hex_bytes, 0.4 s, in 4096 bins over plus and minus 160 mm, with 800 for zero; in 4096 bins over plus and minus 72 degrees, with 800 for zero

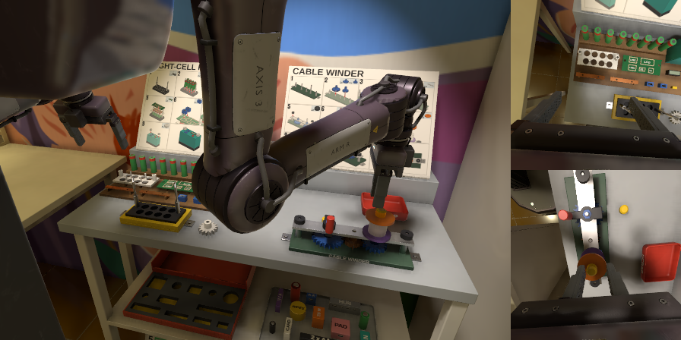R 254 323 556, 0 100 0, 24 0 97, 34. L -380 273 729, 7 94 34, 98 0 -19, 110. Base. Camera 457, 0 43 90, 100 -1 0

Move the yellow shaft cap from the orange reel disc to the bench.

78979F90B8047FF7FFB148008047FF800800800000800800800
